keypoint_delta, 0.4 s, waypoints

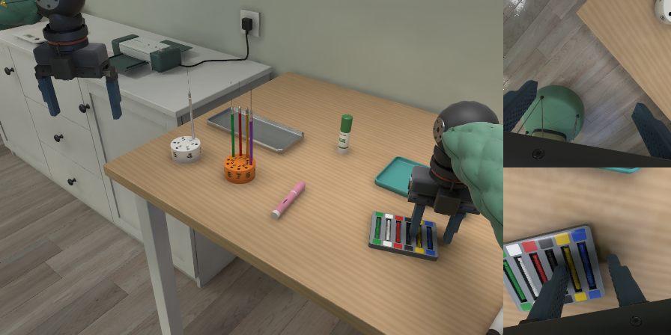R 320 515 548, -1 100 0, 95 1 -30, 46. L -310 348 701, 0 100 0, 99 0 -10, 110. Camera 1338, 0 56 83, 100 0 0

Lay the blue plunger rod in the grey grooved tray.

R499492499488501504513501496 L500500500500500500500500500
